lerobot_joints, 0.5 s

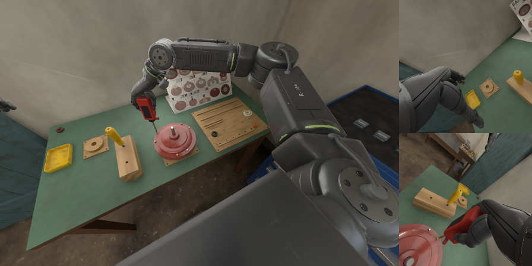R joints 96 34 -92 91 104 -55 -16, 546 -32 226, 0 0 -100, 33 94 0, 35, tips 15 18 104, 16 66 105, 3 65 105, -10 64 102, -23 62 92. L joints 147 61 -129 114 90 -67 50, 502 270 347, 0 0 -100, -100 0 0, 81, tips 13 10 103, 18 -89 104, 3 -90 105, -11 -90 102, -24 -88 86. Torso joints 716. Base. Camera 120 -33 570, 53 -27 -80, -46 -89 0
{"right_j1.pos": 96.1, "right_j2.pos": 34.0, "right_j3.pos": -92.1, "right_j4.pos": 91.3, "right_j5.pos": 104.5, "right_j6.pos": -55.0, "right_j7.pos": -16.2, "right_grip.pos": 44, "right_thumb_x.pos": 15.3, "right_thumb_y.pos": 17.5, "right_thumb_z.pos": 104.3, "right_index_x.pos": 16.2, "right_index_y.pos": 66.3, "right_index_z.pos": 105.0, "right_middle_x.pos": 2.6, "right_middle_y.pos": 64.8, "right_middle_z.pos": 105.2, "right_ring_x.pos": -10.4, "right_ring_y.pos": 63.6, "right_ring_z.pos": 101.6, "right_little_x.pos": -23.2, "right_little_y.pos": 62.2, "right_little_z.pos": 91.6, "left_j1.pos": 146.9, "left_j2.pos": 61.1, "left_j3.pos": -128.8, "left_j4.pos": 114.2, "left_j5.pos": 90.2, "left_j6.pos": -66.9, "left_j7.pos": 49.8, "left_grip.pos": 100, "left_thumb_x.pos": 12.7, "left_thumb_y.pos": 10.3, "left_thumb_z.pos": 103.3, "left_index_x.pos": 17.7, "left_index_y.pos": -89.1, "left_index_z.pos": 104.2, "left_middle_x.pos": 3.3, "left_middle_y.pos": -89.6, "left_middle_z.pos": 105.2, "left_ring_x.pos": -10.5, "left_ring_y.pos": -90.1, "left_ring_z.pos": 102.1, "left_little_x.pos": -23.7, "left_little_y.pos": -87.9, "left_little_z.pos": 85.7, "t1.pos": 716.3, "forward.pos": 0.0, "left.pos": 0.0, "turn_left.pos": 0.0}

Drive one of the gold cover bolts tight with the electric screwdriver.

{"right_j1.pos": 95.5, "right_j2.pos": 34.0, "right_j3.pos": -92.2, "right_j4.pos": 91.1, "right_j5.pos": 104.2, "right_j6.pos": -54.6, "right_j7.pos": -16.5, "right_grip.pos": 26, "right_thumb_x.pos": 17.3, "right_thumb_y.pos": 58.5, "right_thumb_z.pos": 84.2, "right_index_x.pos": 16.4, "right_index_y.pos": 49.7, "right_index_z.pos": 101.9, "right_middle_x.pos": 3.6, "right_middle_y.pos": 49.2, "right_middle_z.pos": 100.3, "right_ring_x.pos": -10.5, "right_ring_y.pos": 58.2, "right_ring_z.pos": 101.1, "right_little_x.pos": -23.2, "right_little_y.pos": 62.4, "right_little_z.pos": 91.7, "left_j1.pos": 146.7, "left_j2.pos": 60.9, "left_j3.pos": -128.8, "left_j4.pos": 113.9, "left_j5.pos": 90.3, "left_j6.pos": -66.8, "left_j7.pos": 49.7, "left_grip.pos": 100, "left_thumb_x.pos": 12.7, "left_thumb_y.pos": 10.3, "left_thumb_z.pos": 103.3, "left_index_x.pos": 17.7, "left_index_y.pos": -89.1, "left_index_z.pos": 104.2, "left_middle_x.pos": 3.3, "left_middle_y.pos": -89.6, "left_middle_z.pos": 105.2, "left_ring_x.pos": -10.5, "left_ring_y.pos": -90.1, "left_ring_z.pos": 102.1, "left_little_x.pos": -23.7, "left_little_y.pos": -87.9, "left_little_z.pos": 85.7, "t1.pos": 716.2, "forward.pos": 0.0, "left.pos": 0.0, "turn_left.pos": 0.0}
